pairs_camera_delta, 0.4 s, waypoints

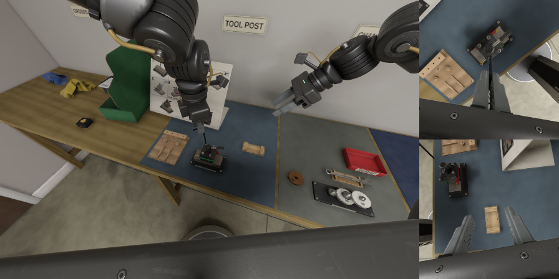R 235 -114 493, -56 40 72, 23 -76 61, 50. L -29 -36 447, 7 59 81, 31 76 -58, 4. Base. Head -4 51. Camera 559, 0 -62 -78

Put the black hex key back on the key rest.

R: position x=-46 y=+19 z=+18 rotation rx=-4.7 ry=-14.7 rz=-9.4 grip=-28 | L: position x=+34 y=-7 z=-2 rotation rx=-3.4 ry=-22.2 rz=-46.3 grip=-4 | base forward=+0 left=+0 turn_left=+0.0
